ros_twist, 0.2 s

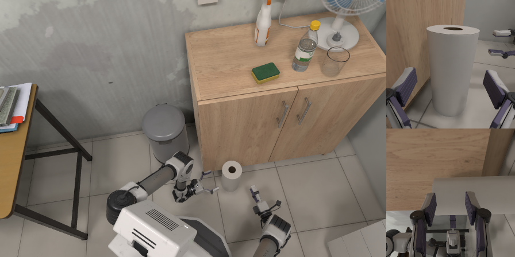R 585 -63 183, 54 84 0, 0 0 -100, 45. L 509 138 183, 87 -50 0, -50 -87 0, 96. Camera 69 -165 1664, 37 35 -86, 60 -80 -7

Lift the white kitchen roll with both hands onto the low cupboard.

right_twist: {linear: {x: 0.076, y: 0.139, z: -0.033}, angular: {x: 0.00, y: 0.00, z: 0.00}}
right_gripper: {position: 0.045}
left_twist: {linear: {x: 0.119, y: -0.073, z: -0.032}, angular: {x: 0.02, y: 0.00, z: 0.02}}
left_gripper: {position: 0.096}
